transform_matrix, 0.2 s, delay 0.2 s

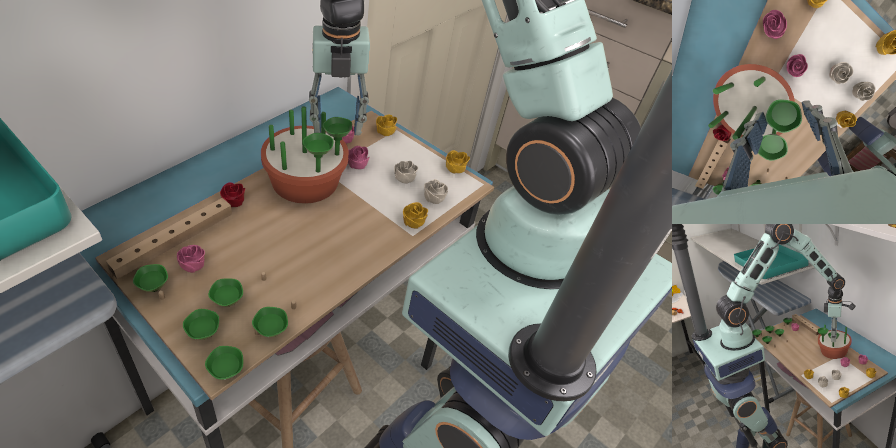R 495 -91 945, -1 0 -100, -66 -75 1, 64. Base. Camera -146 531 1586, 50 -49 -72, -67 -74 3
matrix: 0.748 -0.664 -0.006 0.495 -0.664 -0.748 -0.003 -0.091 -0.002 0.006 -1.000 0.945; gripper: 0.064
base: 0.000 0.000 0.000

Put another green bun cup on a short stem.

matrix: 0.754 -0.657 -0.004 0.495 -0.657 -0.754 -0.004 -0.086 0.000 0.006 -1.000 0.994
